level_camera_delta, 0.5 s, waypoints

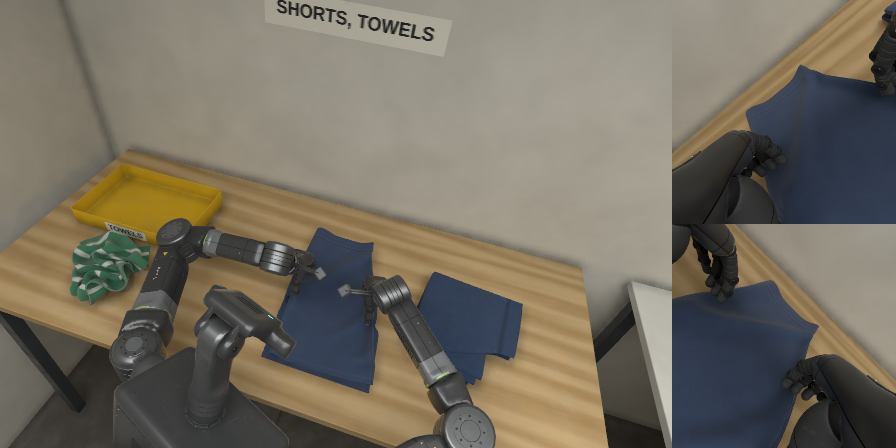R 155 952 686, -6 100 0, 1 0 100, 74, tips 15 2 124, 21 91 125, 4 92 125, -13 91 121, -28 93 108. L -20 949 756, 3 100 -1, -37 0 -93, 72, tips 15 -3 124, 21 -91 125, 4 -91 125, -13 -91 122, -28 -92 108. Base. Camera 1010, 5 69 72, 100 -8 0

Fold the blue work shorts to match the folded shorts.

R502505505500500500501t500500500i500500500m500500500r500499500l500500500 L498508493499500500502t500502500i500499500m500499500r500498500l500499500 B500500500
